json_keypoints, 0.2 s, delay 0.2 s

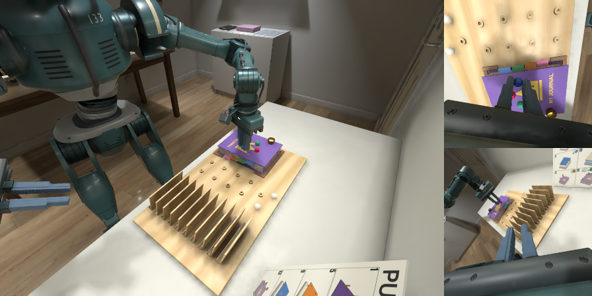R 415 -164 236, 26 87 -42, 80 -43 -41, 12. L 422 293 103, 0 1 -100, -98 17 0, 17. Base. Camera 777 -105 522, -59 50 -63, 66 75 -2
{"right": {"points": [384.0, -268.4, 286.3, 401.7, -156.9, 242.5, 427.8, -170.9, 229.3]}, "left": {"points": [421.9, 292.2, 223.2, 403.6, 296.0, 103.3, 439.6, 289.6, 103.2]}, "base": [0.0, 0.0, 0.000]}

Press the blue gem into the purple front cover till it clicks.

{"right": {"points": [384.1, -268.3, 286.3, 401.8, -156.9, 242.5, 427.9, -170.9, 229.3]}, "left": {"points": [424.1, 315.1, 196.2, 414.0, 317.8, 76.3, 433.7, 314.2, 76.2]}, "base": [0.0, -0.1, 0.000]}
